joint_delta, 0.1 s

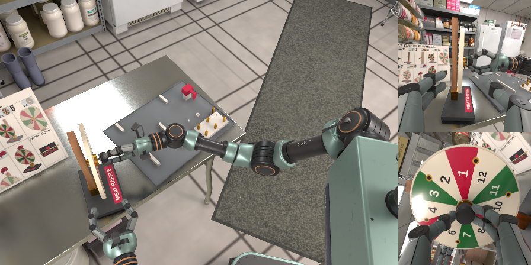R joints 30 5 64 89 -37 77, 769 -148 213, 82 57 0, 20 -29 -94, 25, tips 0 -22 145, 12 20 146, -12 20 146. L joints 27 -4 71 78 -55 12, 695 16 216, 57 -82 -4, -82 -57 0, 69, tips 0 44 146, 12 -42 147, -12 -42 147. Torso joints 762. Base. Camera 438 333 1127, 6 -58 -81, -98 -20 8

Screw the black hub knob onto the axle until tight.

R504502500492497796485t500529486i500477490m500476490 L500500500501500499501t500500500i500500500m500500500 B500500500
